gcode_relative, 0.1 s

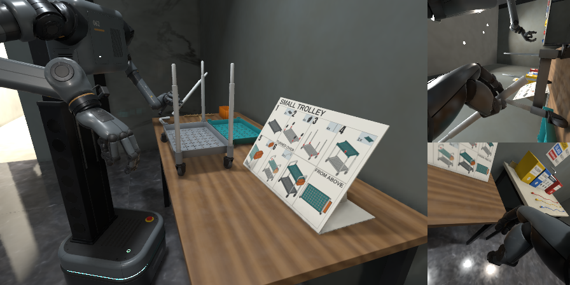R 396 -449 174, -1 0 -100, 97 -26 -1, 50, tips 17 13 123, 27 80 125, 6 80 125, -13 40 66. L 299 318 164, 89 -37 -27, 9 73 -68, 10, tips 17 -33 123, 25 -60 125, 6 -60 124, -14 -43 56. Base. Camera 707 -908 413, -17 92 -35, 98 18 0

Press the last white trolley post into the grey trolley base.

T1 G91 G1 X0.0 Y0.0 Z0.0 A0.0 B0.0 C0.0 S50.0
T2 G91 G1 X-1.6 Y-9.3 Z2.5 A1.4 B-2.8 C-2.9 S0.0
